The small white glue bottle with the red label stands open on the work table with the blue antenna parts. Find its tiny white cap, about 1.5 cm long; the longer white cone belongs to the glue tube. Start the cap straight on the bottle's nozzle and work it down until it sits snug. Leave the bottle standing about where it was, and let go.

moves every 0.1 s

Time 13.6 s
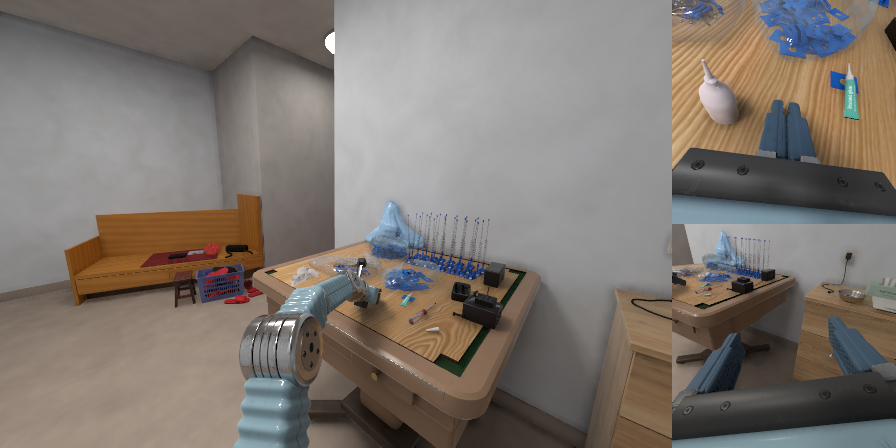C511 R608563241533507594592474470094e537585131 L537601445550550571582500442006e481562329

L500499499500500500497
L499499499
L499498499500500500500
hold
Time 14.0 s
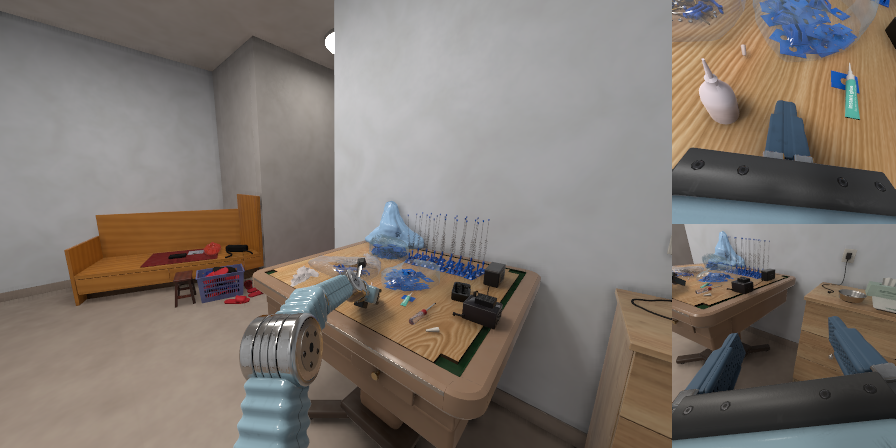C511 R608563241533507594592474470094e537585131 L537602445550550571582500442000e481562329

hold
hold
hold
hold
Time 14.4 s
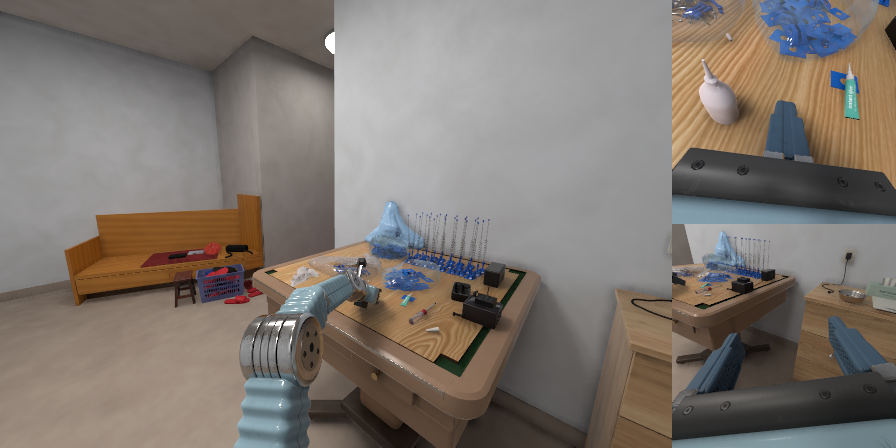C511 R608563241533507594592474470094e537585131 L537601445550550571582500442000e481562328

L496494495500500500515
L491490490500500500529
L484484486500499500500
L477482486499499501523
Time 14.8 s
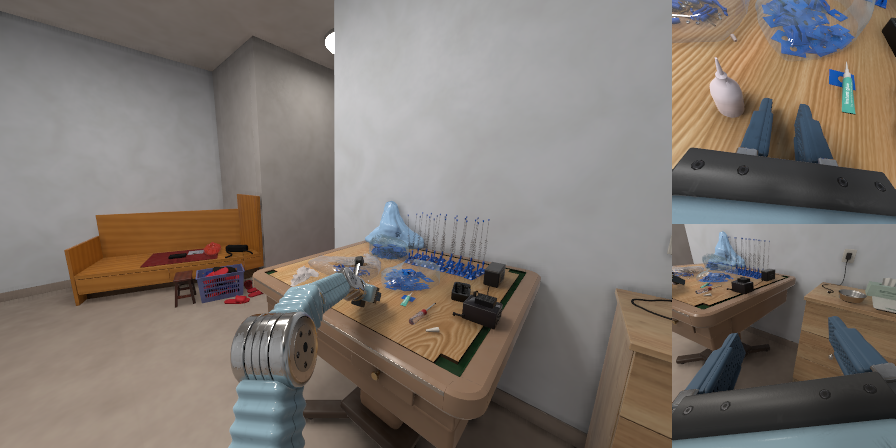C511 R608563241533507594592474470094e537585131 L534599442550550571582500443029e479560325

L468481490
L462482498499499501513
L471492515
L486502529499499500500
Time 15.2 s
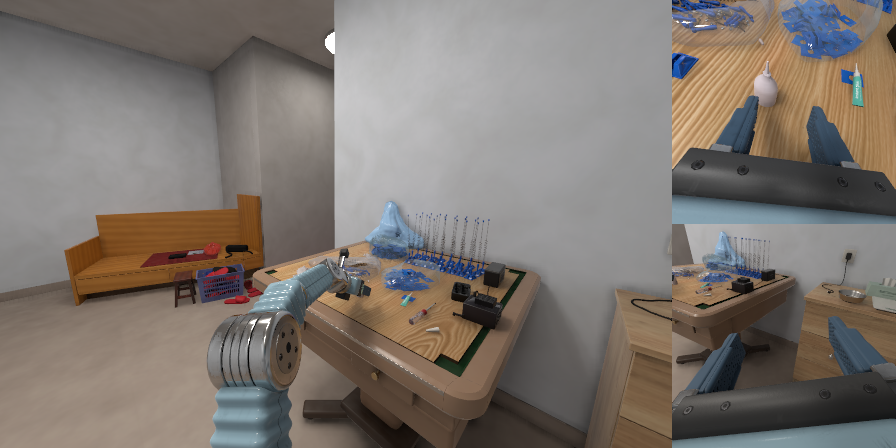C511 R608563241533507594592473470094e537585131 L521592442548551571583500444056e475558323

L502512533
L509512528499499501500
L511510521
L510508516
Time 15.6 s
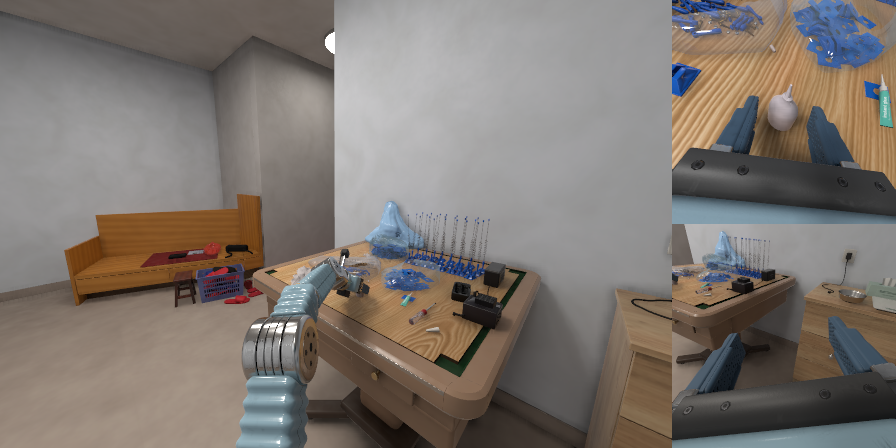C511 R608563241533507594592474470094e537585131 L523598453547553570583500444056e481567333

L507505511
L505503507
hold
hold
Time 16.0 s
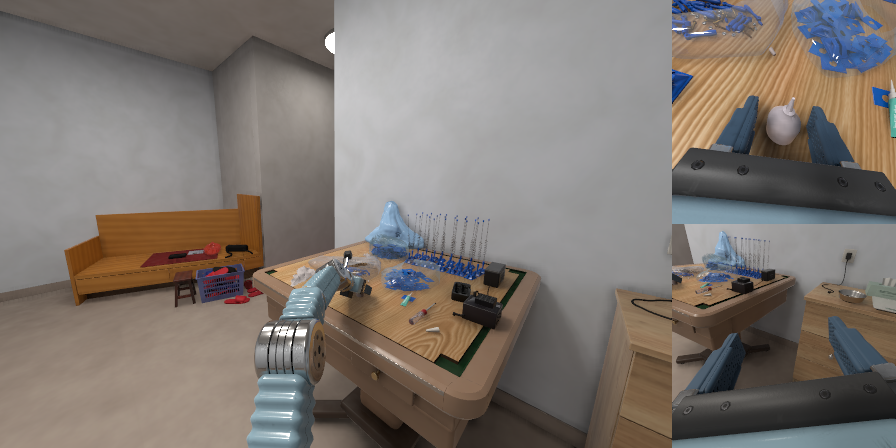C511 R608563241533507594592473470094e537585131 L525600457547553571583500445056e483570337

hold
L500498499500499500496
hold
hold
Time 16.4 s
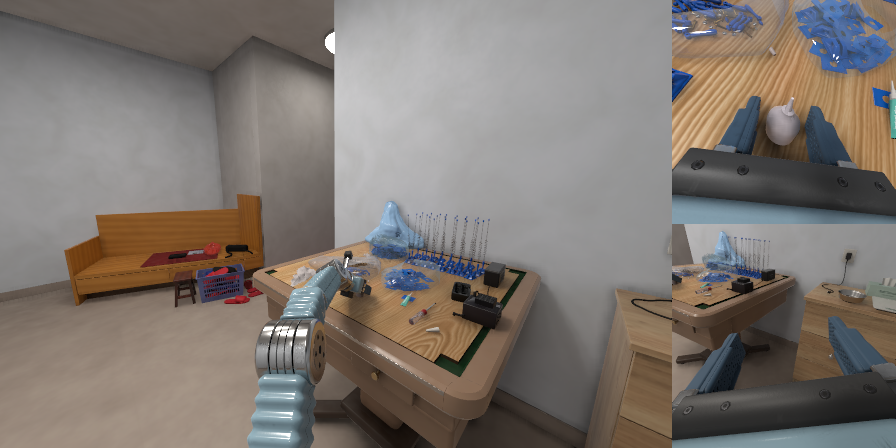C511 R608563241533507594592474470094e537585131 L525600457546553571584500445052e483570337

L500498499500500500496
hold
L500498499500500500496
hold
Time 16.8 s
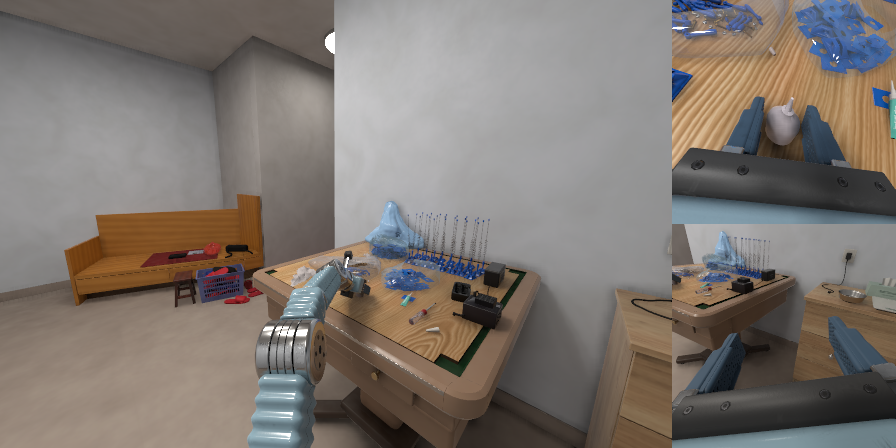C511 R608563241533507594592473470094e537585131 L525600457546553571584500445044e483570337

L499498499500500500496
hold
L499498500500500500496
L500498500
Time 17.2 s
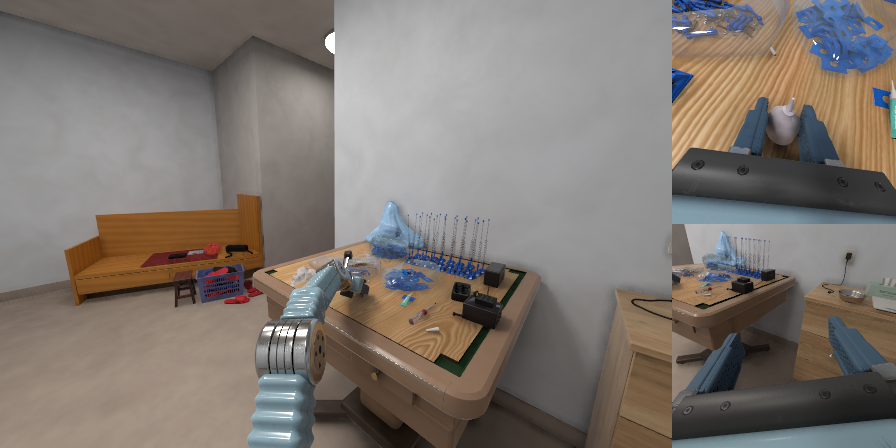C511 R608563241533507594592473470094e537585131 L525600457546553571584500445036e483570337

L500498499500500500496
hold
L500498499501500500496
hold
